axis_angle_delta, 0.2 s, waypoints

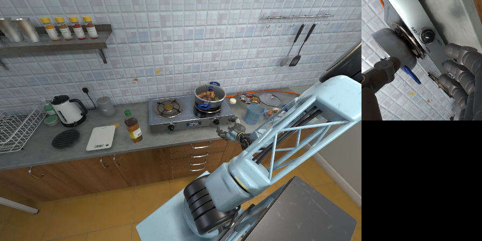R 343 -479 152, 80 -39 -46, -5 71 -70, 75, tips 0 -48 176, 30 45 178, 0 49 178, -30 45 178. Base. Head -36 45. Camera 5 155 850, 57 -42 -71, -59 -80 0

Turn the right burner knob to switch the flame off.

position: -0.4 0.2 0.5; rotation: -0.41 -0.40 0.82 0.2; gripper: 7.1; thumb: 0.0 0.1 0.0; index: 0.0 0.0 0.0; middle: 0.0 -0.2 0.0; ring: 0.0 0.0 0.0
base: 0.0 0.0 0.0
